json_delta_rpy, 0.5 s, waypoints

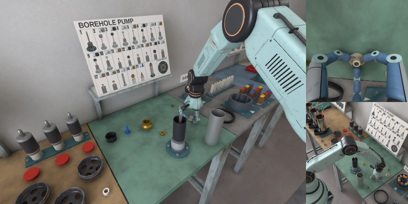R 492 -220 800, 0 0 -100, 93 -37 0, 33, tips 0 -25 132, 21 12 132, -21 12 131. Base. Camera 75 308 1336, 70 -46 -55, -57 -82 -3

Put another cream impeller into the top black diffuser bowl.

{"arm": {"position": {"x": -0.4, "y": 2.8, "z": 18.3}, "grip": 0.13, "thumb": {"thumb_x": 0.0, "thumb_y": 4.8, "thumb_z": -2.0}, "index": {"index_x": -6.2, "index_y": -3.6, "index_z": -3.5}, "middle": {"middle_x": 6.2, "middle_y": -3.5, "middle_z": -3.3}}, "base": {"forward": -0.1, "left": 0.0, "turn_left": 0.0}}
